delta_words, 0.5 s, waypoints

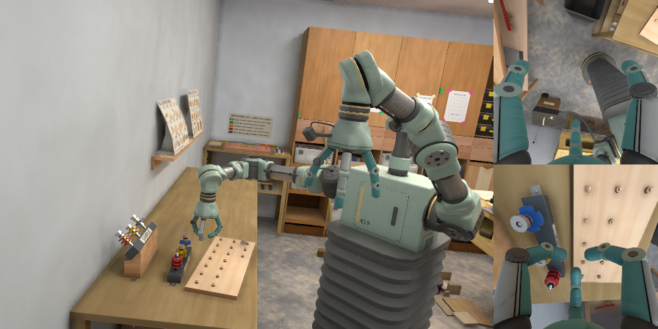R -100 596 1342, -1 100 0, 79 1 -62, 30, tips 0 -23 132, 20 11 132, -20 12 132. L 220 207 770, 0 100 0, -69 0 72, 142, tips 0 82 147, 71 -41 147, -71 -41 147. Base. Camera 711, 2 22 98, 99 -10 0

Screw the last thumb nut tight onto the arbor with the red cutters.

R right 129 down 23 away 164 ccw 36 tipright 1 open 1t500499500i500500500m500500500 L down 1 B500500500
